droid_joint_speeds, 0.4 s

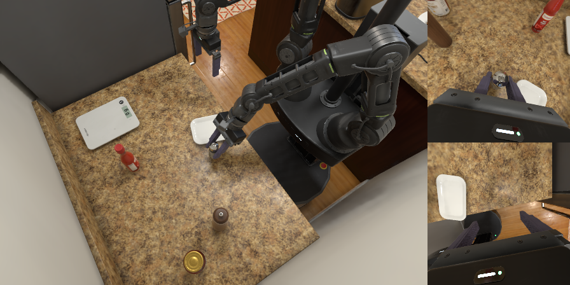R joints 68 -20 49 113 -4 72 -21, 373 -333 165, 2 0 -100, 2 -100 0, 110. L joints -79 37 -49 111 -15 29 47, 527 -42 81, 53 0 -85, 0 -100 0, 38. Torso joints 550. Camera 722 275 958, -22 -35 -91, -85 53 0

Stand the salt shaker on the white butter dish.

[0.00, 0.00, 0.00, 0.00, 0.00, 0.00, 0.00, 0.00, -0.05, 0.32, 0.26, -0.36, 0.12, 0.14, 0.12, 0.75, 0.000]
